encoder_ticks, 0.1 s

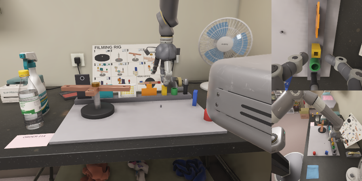R joints -9 52 -30 86 17 56 -27, 690 -123 111, 6 -1 -100, 94 -34 6, 35, tips 0 -30 175, 30 125 157, 0 28 178, -30 123 158. Torso joints 752. Camera -33 357 330, 87 -39 -30, -42 -91 -2
1949,2638,1711,3022,2239,2680,1746,35,0,-30,175,30,125,157,0,28,178,-30,123,158,752

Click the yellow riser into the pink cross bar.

1952,2650,1716,3021,2249,2667,1751,30,0,-28,175,30,124,158,0,26,178,-30,124,157,752
